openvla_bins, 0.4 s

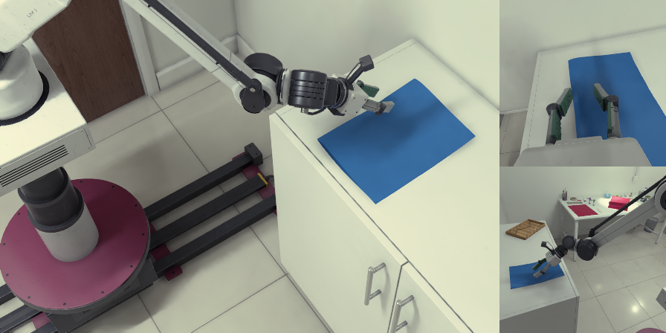R 298 -154 1584, 73 1 69, 51 66 -55, 44. Camera 2102, -8 -59 -80

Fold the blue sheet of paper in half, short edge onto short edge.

146 141 164 130 128 127 89
